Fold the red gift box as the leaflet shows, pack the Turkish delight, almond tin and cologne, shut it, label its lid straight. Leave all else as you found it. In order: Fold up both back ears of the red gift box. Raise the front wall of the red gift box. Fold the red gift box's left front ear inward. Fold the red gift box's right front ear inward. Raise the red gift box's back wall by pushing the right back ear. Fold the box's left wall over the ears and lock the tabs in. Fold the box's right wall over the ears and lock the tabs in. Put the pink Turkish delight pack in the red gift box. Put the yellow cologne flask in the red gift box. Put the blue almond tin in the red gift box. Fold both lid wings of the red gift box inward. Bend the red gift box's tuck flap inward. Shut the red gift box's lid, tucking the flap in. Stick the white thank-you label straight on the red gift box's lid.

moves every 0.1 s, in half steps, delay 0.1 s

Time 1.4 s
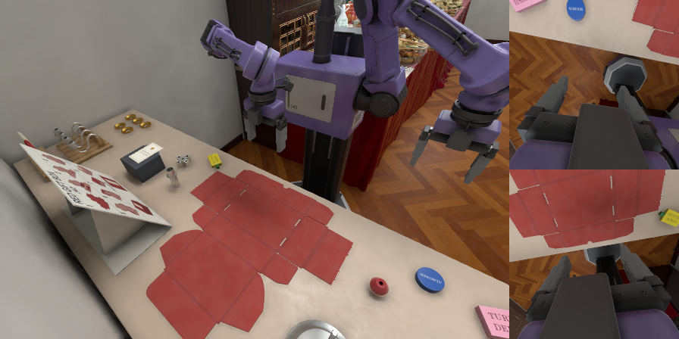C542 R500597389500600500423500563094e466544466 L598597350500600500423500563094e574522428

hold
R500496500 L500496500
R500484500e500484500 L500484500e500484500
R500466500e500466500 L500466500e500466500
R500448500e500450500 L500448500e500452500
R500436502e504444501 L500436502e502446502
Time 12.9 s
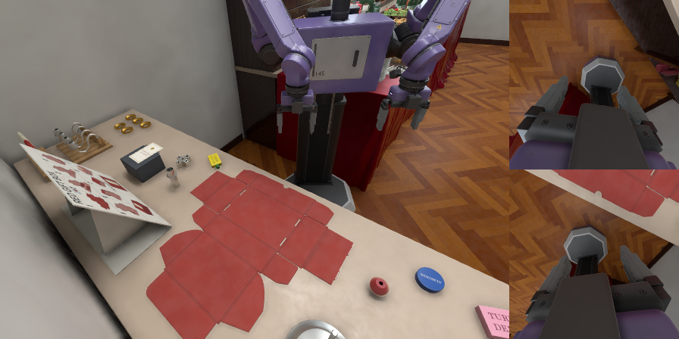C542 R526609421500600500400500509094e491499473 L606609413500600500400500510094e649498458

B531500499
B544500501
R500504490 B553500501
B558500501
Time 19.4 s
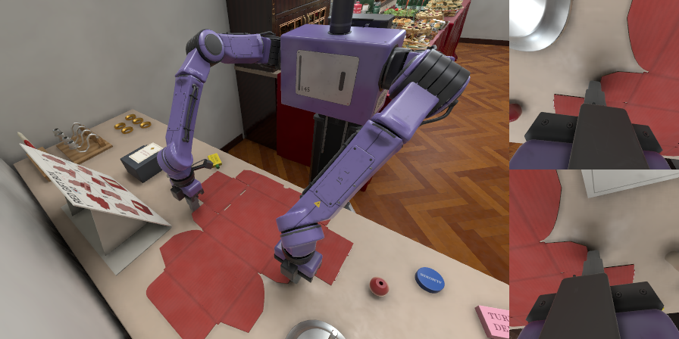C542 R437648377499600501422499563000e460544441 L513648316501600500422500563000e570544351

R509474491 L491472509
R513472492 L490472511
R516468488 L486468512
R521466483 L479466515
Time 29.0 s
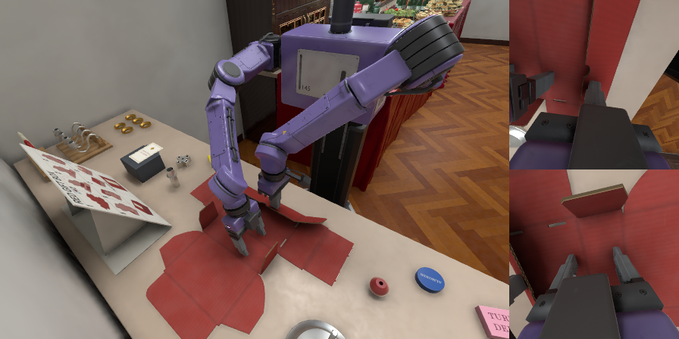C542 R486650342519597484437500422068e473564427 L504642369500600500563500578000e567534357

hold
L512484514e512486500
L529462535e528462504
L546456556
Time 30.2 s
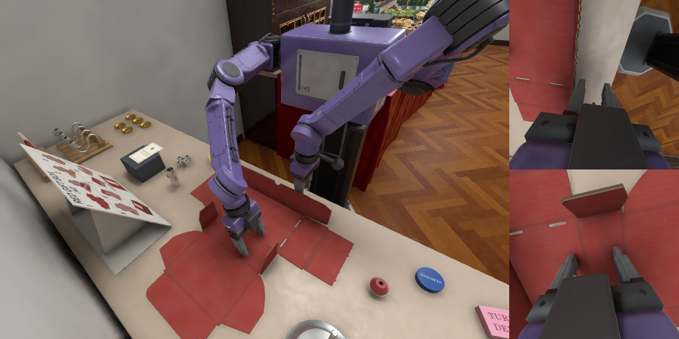C542 R486650342519597484437500422068e473564427 L531639378496600503563500578033e585522356

L594514427507500507500e625516460
L585514432505500507500
L572512438505500505512
L540508451
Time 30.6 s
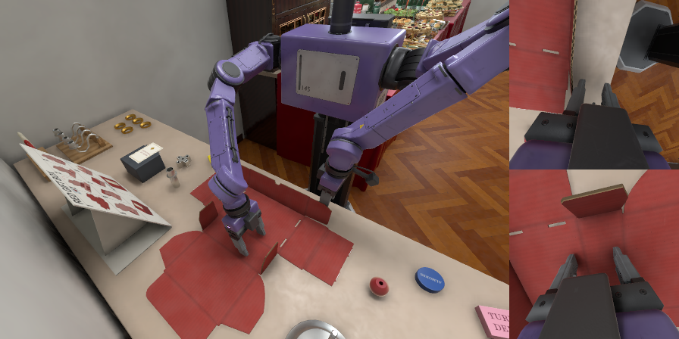C542 R486650342519597484437500422068e473564427 L546641366491599507563500578037e606525350

L508506461502500500519
R502520500500500500500 L480502469
L466502471500500500511
L455502477
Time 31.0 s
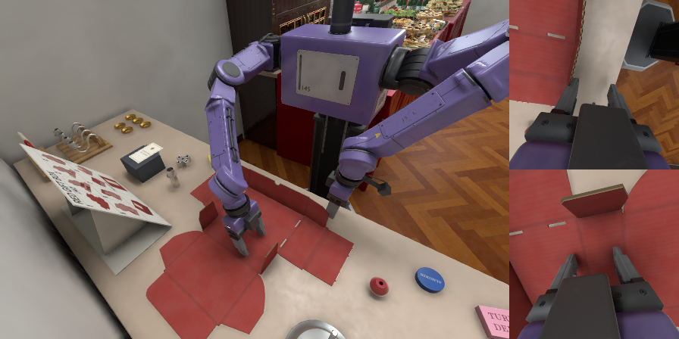C542 R486650342519597485437500422068e473564427 L546642361490599508563500578066e609527349

L448502484500500500506
L442502495
L438502507e448508498
L438504519e443508501
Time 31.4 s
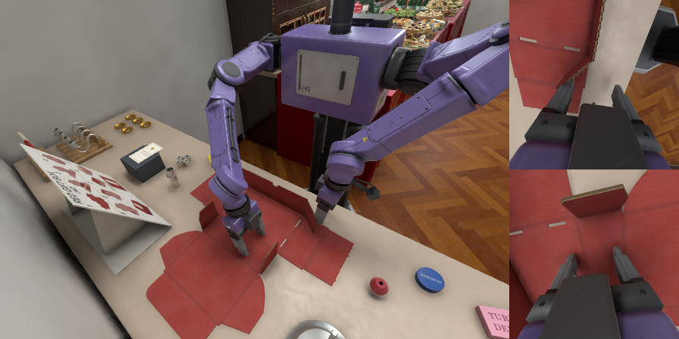C542 R486650342519597485437500422068e473564427 L537641359490599507562500578073e602528348

L439506527e441508503
L441508529e441510505
L440502523500502498482
L447500518
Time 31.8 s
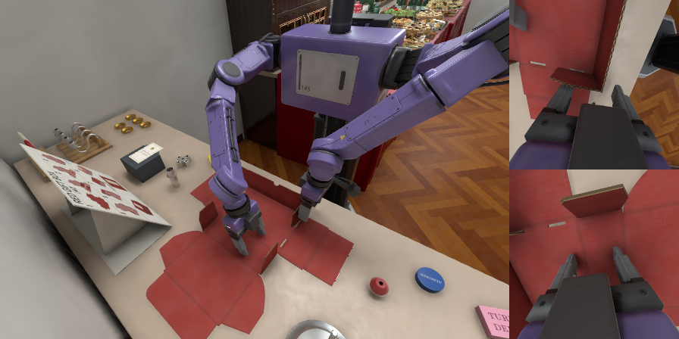C542 R486650342519597485437500422068e473564427 L527642364491599507563500578065e591529349

L453502515500502500469
L462502512
L472502514502500502490
L482502513502500500485
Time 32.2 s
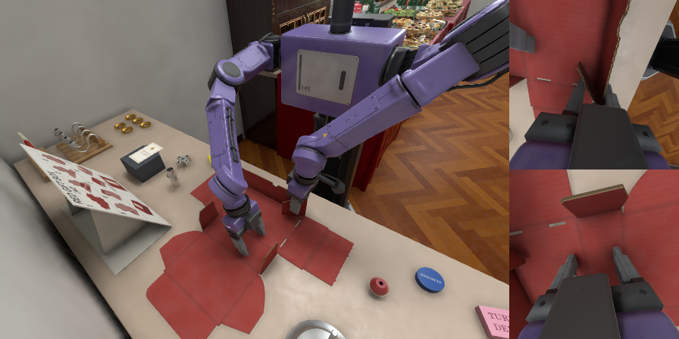C542 R486650342519597485437500422068e473564427 L520642366491599507563500578025e585530351

L492502513
hold
L497502504500500500500
hold
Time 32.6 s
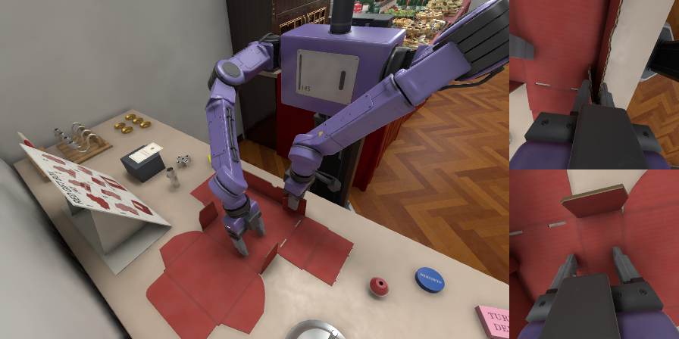C542 R486650342519597485437500422068e473564427 L519642368491599508563500578020e584530351

L498502498500500500490
L498502498500500500490
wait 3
L498502498500500500508
hold
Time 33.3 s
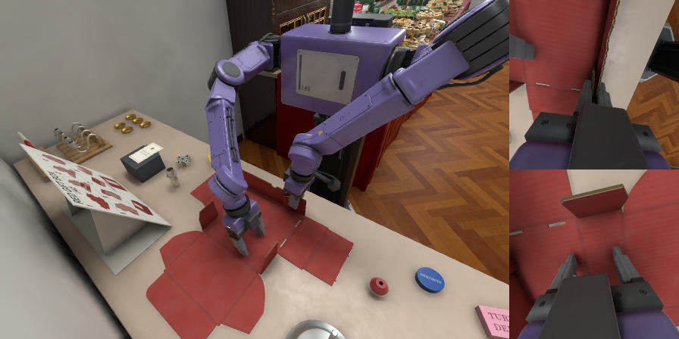C542 R486650342519597485437500422068e473564427 L519642368491599507563500578013e583529352

hold
hold
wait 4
L507502493502500500527
L518502487502500500540
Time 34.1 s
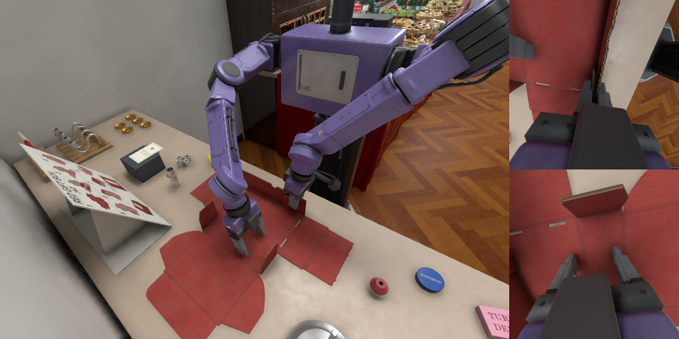C542 R486650342519597485437500422068e473564427 L519642368490599507563500578030e584529351

L534502479500500500538
R502512502 L545498472e547498487
R502470510502500500500 L555486468500500498500e565492488
R503418523502500502500 L558472466500496498500
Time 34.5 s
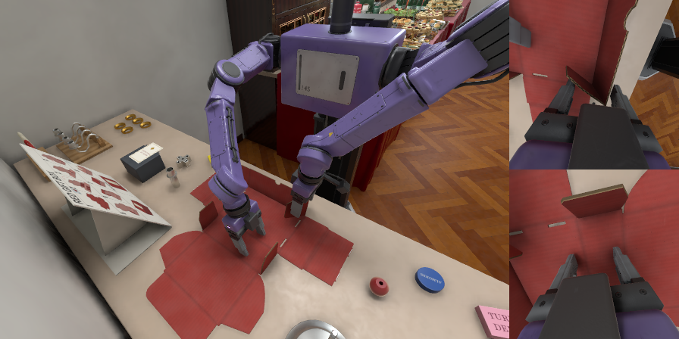C542 R486649342519597485437500422070e472563427 L526641364490599507563500578068e591528350

R498364538501500504500e461388543 L546446475501468496500
R497344562503500505463e456376560 L522424487501434494526
R492374604505500505500e447380585 L492422499501406492500
R485418639505500505500e441390606 L463436502502394490500
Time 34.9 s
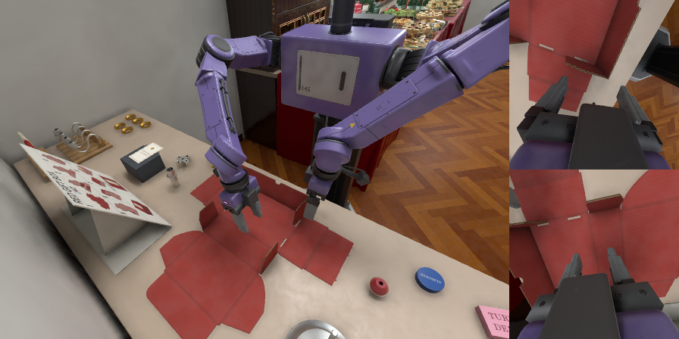C542 R486626351516598486437499422033e465543436 L532630361491599505536498593094e599520354

R480462669505500505500e439408624 L434464506502390488500
R479488681506500503500e446426631 L411484511502388488500
R482500685508500503500e453442636 L399500515502388490500
R482504687508500503500e461456640 L394508518499390492500
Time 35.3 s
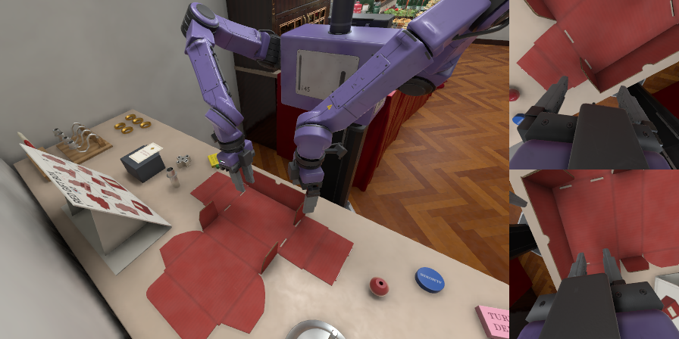C542 R482622380513598488437499422033e455528458 L518626362496600502470497595094e582513365

R482504687508500503500e468466647 L402522517499398492500
R482512683506500503500e475480648 L417540516501410494500
R485544662506500503500e478502620 L442572509501440496500
R490578632506500503500e478522576 L467600503
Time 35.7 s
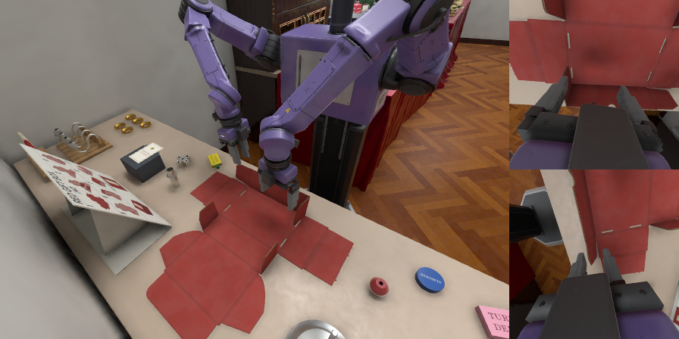C542 R478624411511599490437499422033e450524483 L503632365500600500425500566094e563519374

R495600584e479532517 L488608500
R500600542e482534475 L498600498
R502570516e489524466 L500574498
Re495512479 L502550498
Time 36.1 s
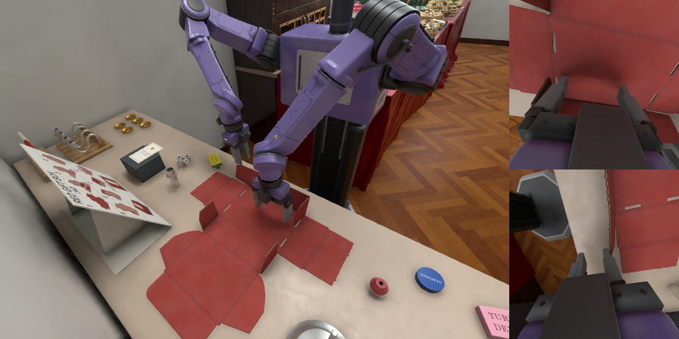C542 R478641422510599492437500422033e447530483 L502649365501600501422500563094e555529373

L502530500
L502520500
R500502500
hold
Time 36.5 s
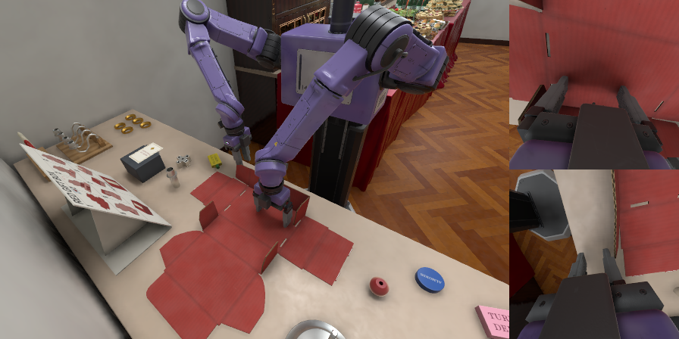C542 R478641422510599492437500422033e446530482 L502651365500600500422500563094e554531373

hold
hold
R498500498
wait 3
R495500495
hold
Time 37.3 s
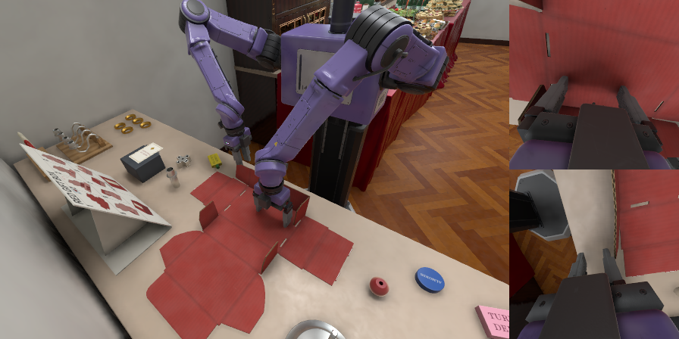C542 R478642422510599492437500422033e446530482 L502651365500600500422500563094e554531373

hold
hold
hold
R492502489500500500512 L502516500
R483504479502500500523 L502514500
